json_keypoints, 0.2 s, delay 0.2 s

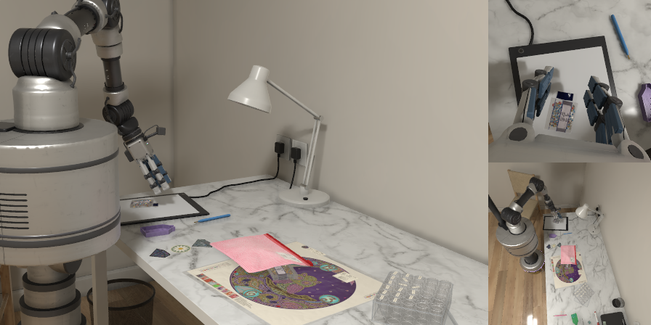R 535 -85 81, 13 -47 -87, -96 -27 0, 62. Camera -1268 -759 631, 95 22 -24, 23 -97 2
{"arm": {"points": [519.8, -28.1, 185.7, 574.6, -73.9, 80.9, 495.6, -95.8, 81.2]}}

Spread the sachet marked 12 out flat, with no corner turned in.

{"arm": {"points": [526.9, -52.0, 201.8, 579.2, -77.9, 87.8, 493.2, -101.1, 88.5]}}
